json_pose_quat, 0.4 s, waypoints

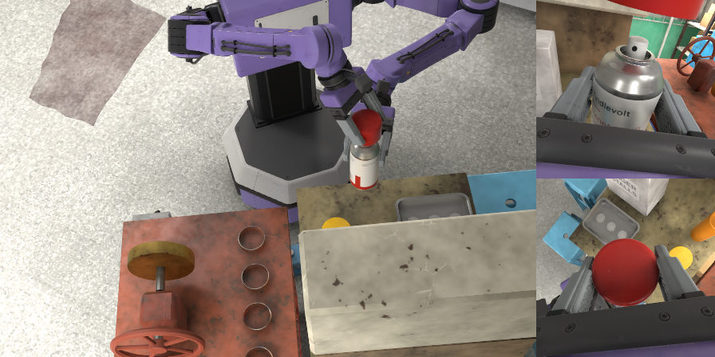R 602 24 333, 46 32 -83, 57 -82 0, 65. L 604 18 230, 85 -51 -9, -51 -86 0, 67. Camera 1352 -295 1462, -53 7 -85, 28 96 -10
{"right": {"position": [0.602, 0.024, 0.333], "rotation": [0.090, -0.912, -0.285, -0.280], "gripper": 0.065}, "left": {"position": [0.604, 0.018, 0.230], "rotation": [0.180, 0.711, -0.197, 0.651], "gripper": 0.067}}

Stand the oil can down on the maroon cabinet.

{"right": {"position": [0.586, -0.042, 0.262], "rotation": [0.090, -0.912, -0.285, -0.281], "gripper": 0.055}, "left": {"position": [0.669, 0.017, 0.169], "rotation": [0.223, 0.697, -0.244, 0.637], "gripper": 0.058}}
